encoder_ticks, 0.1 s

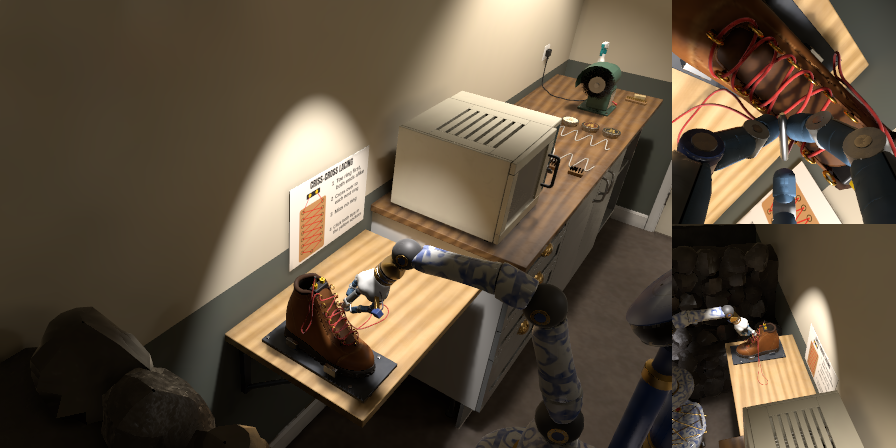R joints -8 13 -8 81 4 55 -4, 624 24 1006, 52 3 -85, 85 7 52, 26, tips 0 -11 148, 10 4 146, -35 21 147. Torso joints 325. Base. Camera 128 1117 2038, 38 -75 -54, -88 -48 5
1956,2191,1962,2975,2089,2669,1998,26,0,-11,148,10,4,146,-35,21,147,325,0,0,2048

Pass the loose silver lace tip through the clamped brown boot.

1981,2214,1991,2926,2059,2751,1759,23,0,-10,147,8,2,145,-36,21,147,325,0,0,2048
